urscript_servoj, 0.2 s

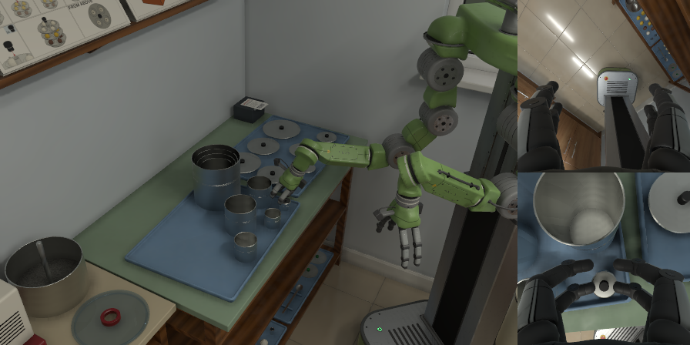R joints 13 -10 38 70 138 93 -81, 526 -360 52, 27 -31 -91, -76 -65 0, 24, tips 19 -20 131, 18 20 131, -18 21 131, -18 -20 131. L joints -8 -57 94 80 109 160 -153, 355 158 228, 0 0 -100, 0 -100 0, 126, tips 18 74 147, 18 -74 147, -18 -74 147, -18 74 147. Torso joints 791. Base. Camera 1014 1064 1177, -23 -80 -56, -96 27 1
servoj([0.2230, -0.1779, 0.6573, 1.2212, 2.4087, 1.6250, -1.4109]) # right
rq_move(206) # right
set_thumb([0.019, -0.020, 0.131]) # right
set_index([0.018, 0.020, 0.131]) # right
set_middle([-0.018, 0.021, 0.131]) # right
set_ring([-0.018, -0.020, 0.131]) # right
servoj([-0.1401, -0.9965, 1.6403, 1.4017, 1.9030, 2.8008, -2.6698]) # left
rq_move(0) # left
set_thumb([0.018, 0.074, 0.147]) # left
set_index([0.018, -0.074, 0.147]) # left
set_middle([-0.018, -0.074, 0.147]) # left
set_ring([-0.018, 0.074, 0.147]) # left
set_torso([0.791])
set_base([0.000, 0.000, 0.0000])

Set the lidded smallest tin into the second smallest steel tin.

servoj([0.2229, -0.1817, 0.6648, 1.2265, 2.4043, 1.6362, -1.4176]) # right
set_thumb([0.019, -0.020, 0.132]) # right
set_middle([-0.018, 0.020, 0.131]) # right
set_base([0.000, 0.000, 0.0001])
